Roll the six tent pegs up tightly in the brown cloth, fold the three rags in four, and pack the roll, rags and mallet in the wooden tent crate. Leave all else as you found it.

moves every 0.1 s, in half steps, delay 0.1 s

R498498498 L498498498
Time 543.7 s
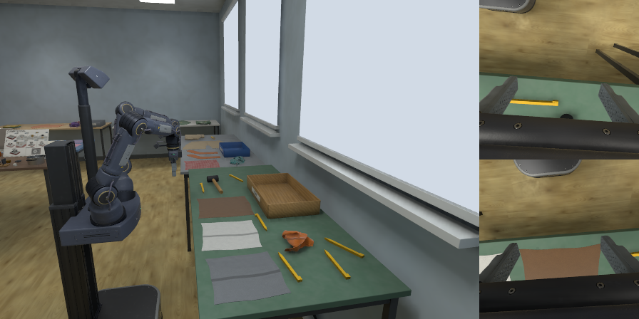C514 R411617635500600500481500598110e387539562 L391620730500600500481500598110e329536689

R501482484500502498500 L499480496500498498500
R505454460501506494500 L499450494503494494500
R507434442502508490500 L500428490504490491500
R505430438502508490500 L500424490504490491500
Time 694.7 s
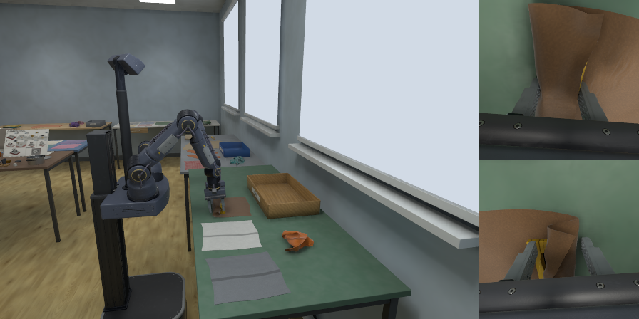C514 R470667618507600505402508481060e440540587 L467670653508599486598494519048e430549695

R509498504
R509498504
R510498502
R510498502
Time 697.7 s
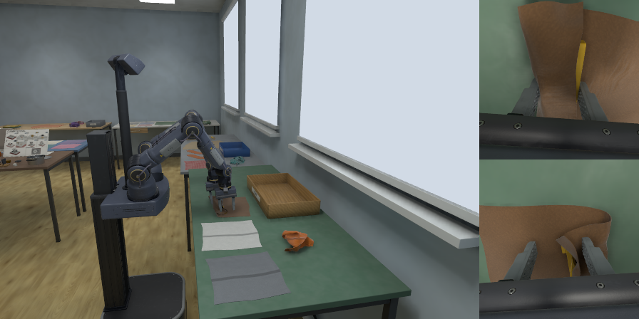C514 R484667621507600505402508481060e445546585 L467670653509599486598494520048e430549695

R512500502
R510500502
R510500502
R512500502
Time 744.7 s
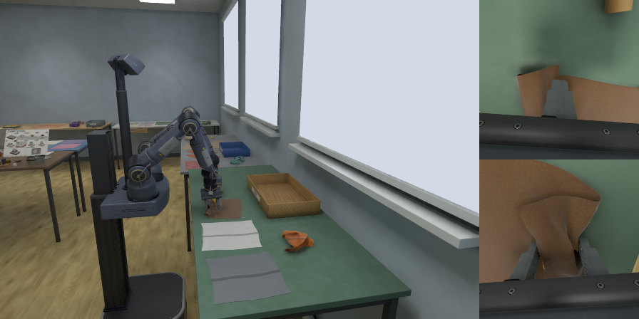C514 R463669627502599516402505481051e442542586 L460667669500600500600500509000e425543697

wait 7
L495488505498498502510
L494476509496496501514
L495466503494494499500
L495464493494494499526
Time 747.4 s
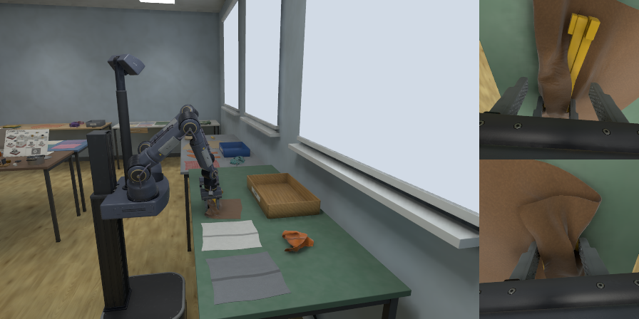C514 R463669627502599516402505481051e442542586 L459659645509596472598496519082e423541699

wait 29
L498498500500500500497
L498502500
L496506499498500498500
L496510501498500498495
L496510501500500500495
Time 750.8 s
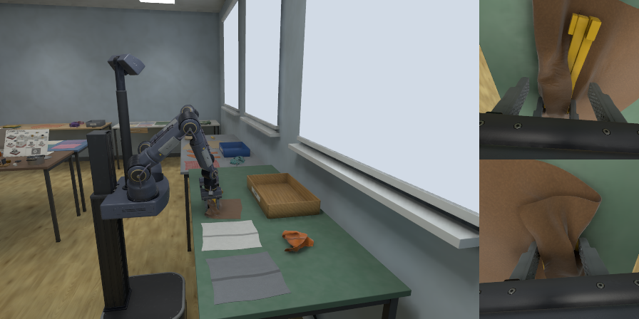C514 R463669627502599516402505481051e442542586 L458660645510595472598495519077e423542699

L498510500500500500500
L498510500
L498510500
L496510499
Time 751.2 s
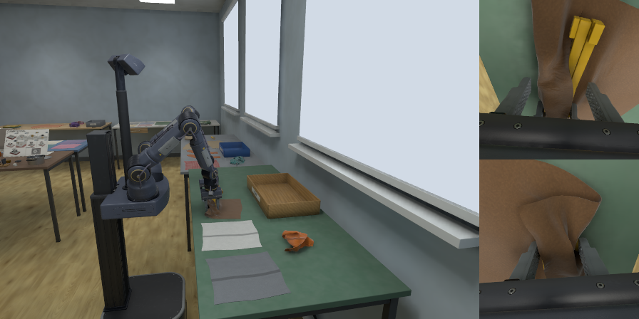C514 R463669627502599516402505481051e442542586 L458663645510595471598495519074e424543698

L498510500
L498510502
L498510502
L498510500
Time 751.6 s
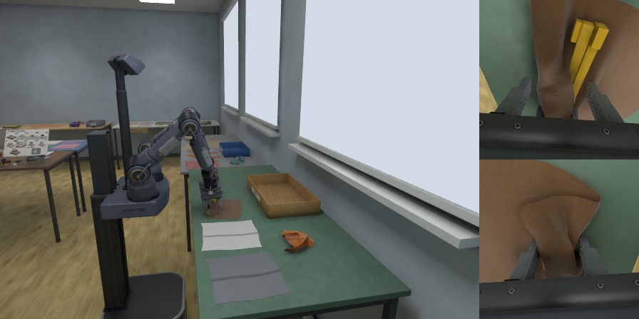C514 R463669627502599516402505481051e442542586 L458665645510595471598495519074e426544697

L498510500
L498510500
L500510502
L500510502
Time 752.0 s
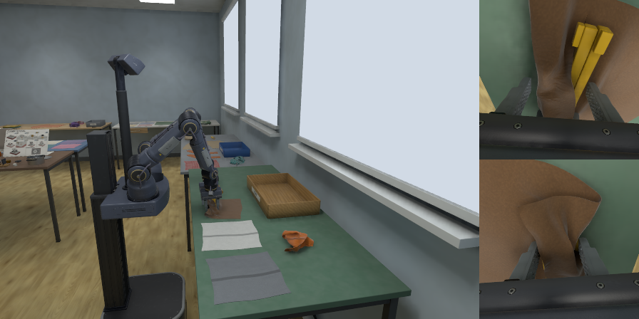C514 R463669627502599516402505481051e442542586 L458668645510595471598495519074e427546696

L498508502
hold
hold
L498498500
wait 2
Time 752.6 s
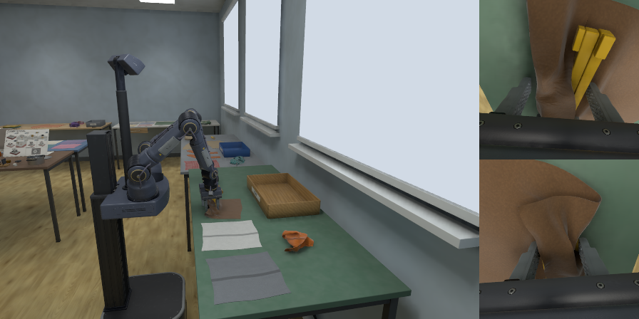C514 R463669627502599516402505481051e442542586 L458669645510595471598495519074e428547696

L500498500500502498494
L502498500500502498488
L502500500500500500500
L502500500
hold
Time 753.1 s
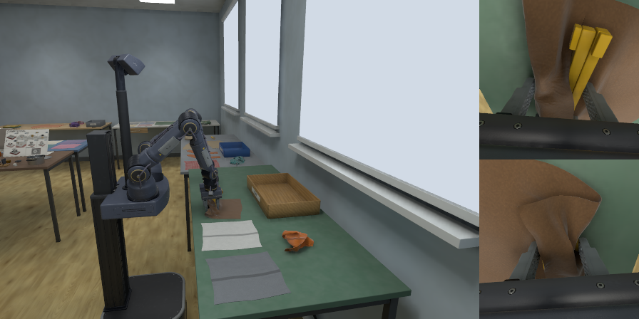C514 R463669627502599516402505481051e442542586 L459669645510595472598495518062e428547696

hold
hold
hold
hold
L498498500500500500494
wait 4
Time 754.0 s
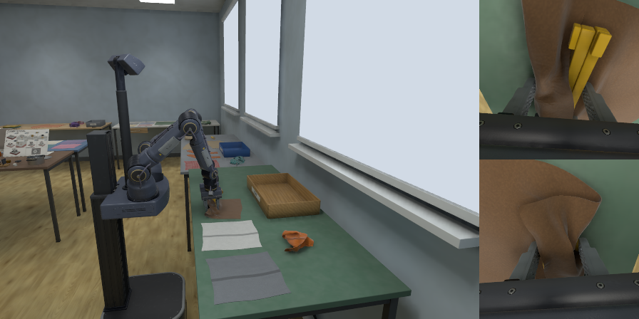C514 R463669627502599516402505481051e442542586 L459669645510595472598495518058e428547696

L498500502500500500494
hold
L498500500500500500494
hold
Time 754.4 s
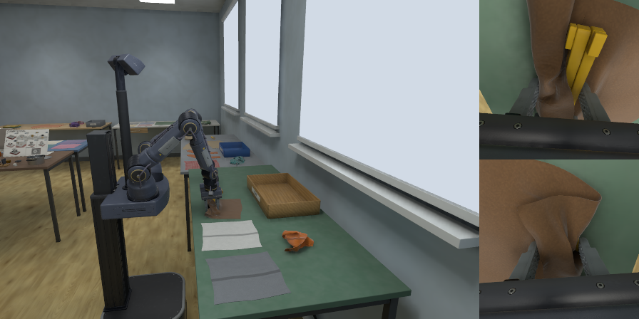C514 R463669627502599516402505481052e442542586 L459669645510595471598495518049e428547696

L498500500500500500494
hold
hold
hold
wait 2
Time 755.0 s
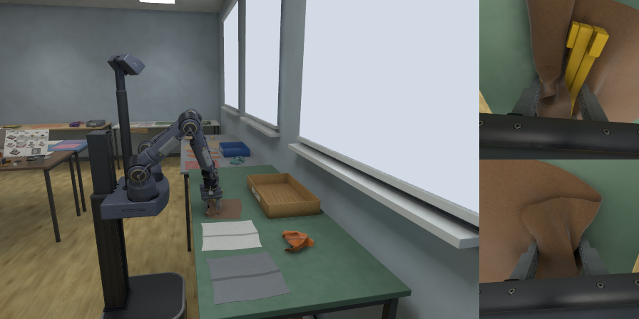C514 R463669627502599516402505481051e442542586 L459669645510595471598495518049e428547696

hold
hold
hold
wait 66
R498496498499500508500 L496496499500500510500
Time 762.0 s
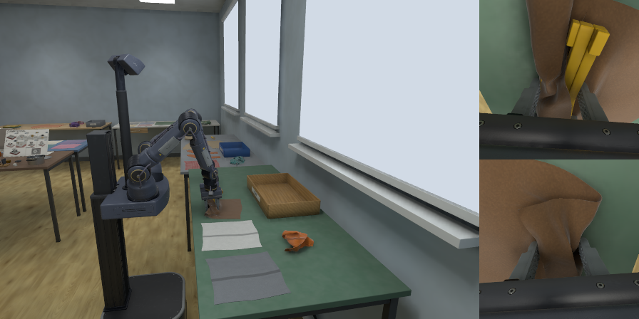C514 R463669627502599516402505481051e442542586 L459669645510595471598495518049e428547696

R498492498495500517500 L496494497498500520500
R499490496494502523500 L498492498495500526500
R498490498496502524500 L496490497495500526500
R496490497496502524500 L496490497496500524500
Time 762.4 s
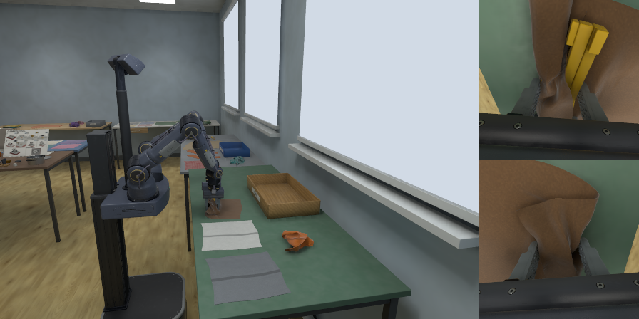C514 R463668627489599513402492481051e444545582 L459668645497595470598509518049e430551702

R496490497496500524500 L494490497496500524500
R496492497496500524500 L496492497493498525500
R498492498496500524500 L496492497494498523500
R498492498496502524500 L496492497496500524500
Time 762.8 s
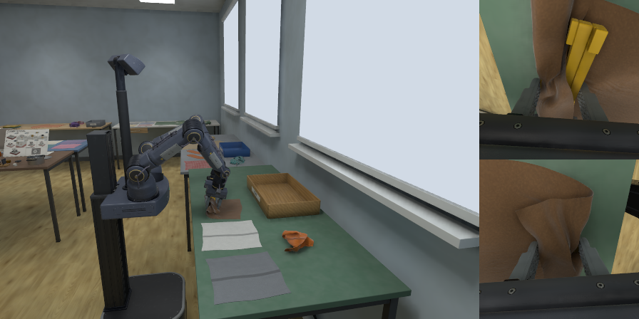C514 R462666626472596509405474482051e447550579 L459666644480592467595527518049e433557707

R498492498496502524500 L496490497496500524500
R499492496496502524500 L496492497496500524500
R498492498496502522500 L496492497494500523500
R496492497496500522500 L496492497496500524500
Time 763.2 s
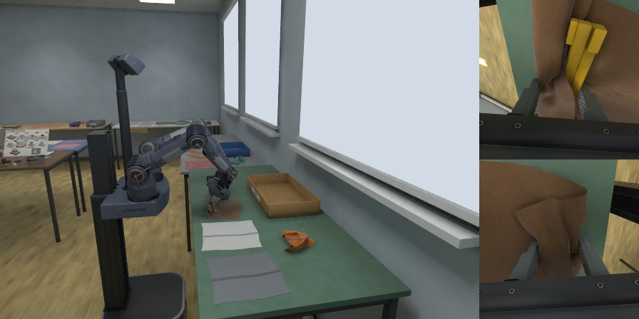C514 R462665625455589507411457483051e451556580 L459665643464586464589543516049e436564708

R496492497496500524500 L496492497496500524500
R498494498496500524500 L496494497496500524500
R498494498496500524500 L498494498496500524500
R497494495494500523500 L496494497496500524500
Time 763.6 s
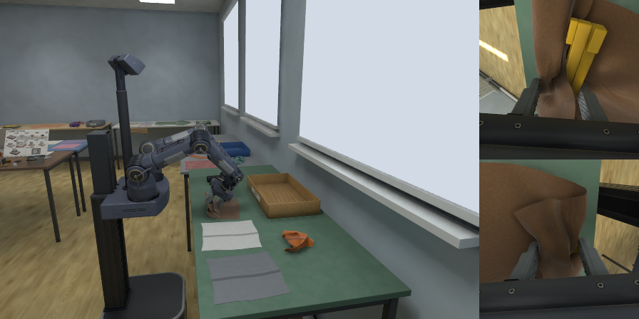C514 R462663625441580504420442484051e455562582 L458664643450577461580559515049e439571707

R497492495494500523500 L496492497496500524500
R496492497496500524500 L496492497496500524500
R498492498496500522500 L498492498496500522500
R498494498497500514500 L498494498497500514500
